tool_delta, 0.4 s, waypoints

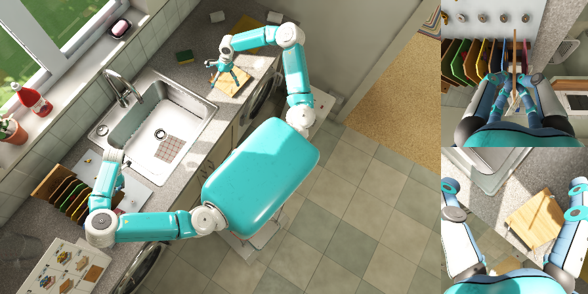R -24 1289 870, -14 98 -11, 56 16 81, 126, tips 0 -92 109, 93 0 110, 0 92 111, -93 0 110. L -487 1227 271, -28 87 -41, 92 36 13, 4, tips 0 9 122, 9 0 122, 0 -9 122, -9 0 122. Base. Camera 1438, -2 93 35, 100 3 0

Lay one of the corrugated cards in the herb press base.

R482396481526506490500i500500500m500502499r500500500 L533540399487499489496t500485491i479500486m500521486r521500486 B500500500
